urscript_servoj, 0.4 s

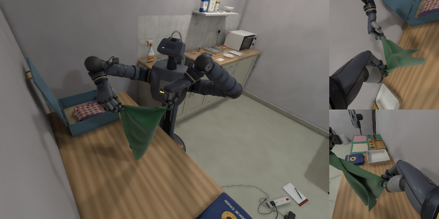R joints 116 35 -87 68 119 -69 27, 615 -99 1237, -19 49 -85, 93 37 0, 0, tips 14 42 124, 22 52 126, 3 50 125, -13 47 121, -27 49 110. L joints 121 35 -78 76 112 -81 -23, 560 118 1279, 25 3 -97, -36 93 -6, 0, tips 16 -44 123, 22 -53 127, 3 -45 125, -13 -47 122, -28 -49 109. Torso joints 641. Base. Camera 1109 212 1690, -77 -17 -62, -28 96 9
servoj([2.0185, 0.6113, -1.5114, 1.1939, 2.0736, -1.2095, 0.4630]) # right
rq_move(255) # right
set_thumb([0.014, 0.042, 0.124]) # right
set_index([0.022, 0.052, 0.126]) # right
set_middle([0.003, 0.050, 0.125]) # right
set_ring([-0.013, 0.047, 0.121]) # right
set_little([-0.027, 0.049, 0.110]) # right
servoj([2.1063, 0.6119, -1.3624, 1.3318, 1.9562, -1.4087, -0.4005]) # left
rq_move(255) # left
set_thumb([0.016, -0.044, 0.123]) # left
set_index([0.022, -0.053, 0.127]) # left
set_middle([0.003, -0.045, 0.125]) # left
set_ring([-0.013, -0.047, 0.122]) # left
set_little([-0.028, -0.049, 0.109]) # left
set_torso([0.641])
set_base([0.000, 0.000, 0.0000])

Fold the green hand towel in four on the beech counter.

servoj([2.0941, 0.5627, -1.5421, 1.1305, 2.0786, -1.2558, 0.4925]) # right
rq_move(254) # right
set_thumb([0.021, 0.085, 0.098]) # right
set_index([0.018, 0.025, 0.112]) # right
set_middle([0.005, 0.039, 0.118]) # right
set_ring([-0.013, 0.048, 0.121]) # right
set_little([-0.027, 0.050, 0.110]) # right
servoj([2.0259, 0.6019, -1.3669, 1.2436, 2.0148, -1.4350, -0.3761]) # left
set_thumb([0.022, -0.083, 0.098]) # left
set_index([0.018, -0.023, 0.111]) # left
set_middle([0.005, -0.035, 0.117]) # left
set_base([0.000, 0.000, -0.0003])
